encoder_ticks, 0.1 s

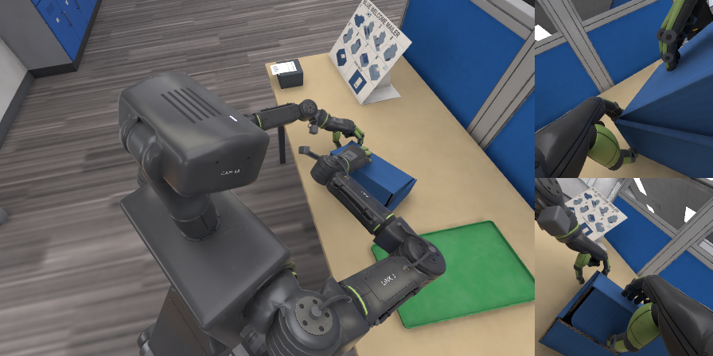R joints 65 14 -84 101 10 -86 82, 533 35 905, 34 1 -94, 94 5 34, 70, tips 15 4 124, 21 88 125, 4 89 125, -12 88 121, -28 90 109. L joints 57 26 -57 49 111 -42 -52, 654 123 833, 10 -42 -90, -69 62 -37, 44, tips 15 -17 125, 24 -76 125, 7 -76 126, -10 -40 66, -21 -39 59. Torso joints 412. Base. Camera -16 -257 1664, 34 48 -81, 75 -66 -7
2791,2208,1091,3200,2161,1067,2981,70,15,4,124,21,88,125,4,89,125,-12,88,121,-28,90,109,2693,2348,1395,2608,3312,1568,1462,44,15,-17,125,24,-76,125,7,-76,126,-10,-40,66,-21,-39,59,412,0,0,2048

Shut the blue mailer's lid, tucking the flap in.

2788,2206,1090,3191,2164,1072,2980,54,16,10,125,21,86,126,4,86,126,-12,88,121,-28,90,108,2693,2347,1395,2605,3312,1567,1460,44,15,-17,125,24,-76,125,7,-76,126,-10,-41,65,-21,-39,60,412,0,0,2048
